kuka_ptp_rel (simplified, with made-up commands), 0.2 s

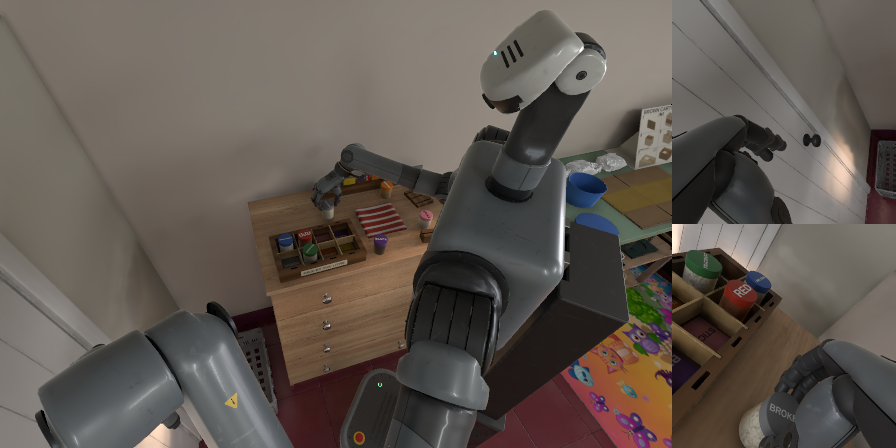R joints 6 33 0 89 59 -69 -46, 541 -351 67, 0 1 -100, 71 70 0, 41, tips 17 17 124, 26 74 125, 6 75 124, -13 41 65. L joints -11 60 49 133 76 -101 17, 398 457 457, 0 0 -100, -100 0 0, 96, tips 17 13 122, 29 -106 123, 6 -107 125, -18 -107 121. Torso joints 927. Base. Camera 116 473 920, 30 -63 -72, -89 -45 2

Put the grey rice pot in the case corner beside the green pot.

R: PTP_REL {A1 -0.11, A2 1.35, A3 0.85, A4 4.61, A5 0.34, A6 -3.22, A7 3.28}
R: GRIP(26.2)
R: SET_index({index_x -0.9, index_y -1.7, index_z -0.5})
R: SET_middle({middle_x 0.0, middle_y -1.2, middle_z -0.7})
R: SET_ring({ring_x 0.0, ring_y 0.1, ring_z -1.6})
